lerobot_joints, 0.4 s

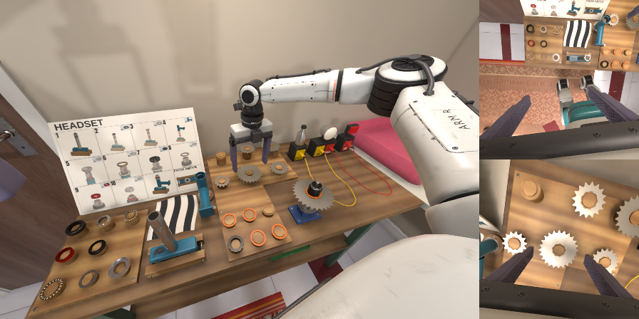R joints 109 42 -118 82 106 -78 40, 534 -285 73, -1 -1 -100, -9 -100 1, 112. L joints 153 36 -104 101 -36 105 -114, 304 154 385, 0 0 -100, 0 -100 0, 128. Torso joints 307. Base. Camera 146 -39 474, 68 -35 -64, -46 -89 0
{"right_j1.pos": 108.9, "right_j2.pos": 41.8, "right_j3.pos": -117.7, "right_j4.pos": 81.6, "right_j5.pos": 106.2, "right_j6.pos": -78.5, "right_j7.pos": 39.9, "right_grip.pos": 88, "left_j1.pos": 152.6, "left_j2.pos": 36.3, "left_j3.pos": -103.7, "left_j4.pos": 100.7, "left_j5.pos": -36.4, "left_j6.pos": 105.0, "left_j7.pos": -114.3, "left_grip.pos": 100, "t1.pos": 307.1, "forward.pos": 0.0, "left.pos": 0.0, "turn_left.pos": 0.0}

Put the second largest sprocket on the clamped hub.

{"right_j1.pos": 107.4, "right_j2.pos": 42.1, "right_j3.pos": -117.8, "right_j4.pos": 82.2, "right_j5.pos": 105.1, "right_j6.pos": -76.8, "right_j7.pos": 40.4, "right_grip.pos": 88, "left_j1.pos": 152.5, "left_j2.pos": 36.3, "left_j3.pos": -103.7, "left_j4.pos": 100.7, "left_j5.pos": -36.4, "left_j6.pos": 105.0, "left_j7.pos": -114.3, "left_grip.pos": 100, "t1.pos": 307.2, "forward.pos": -0.2, "left.pos": 0.0, "turn_left.pos": 0.0}
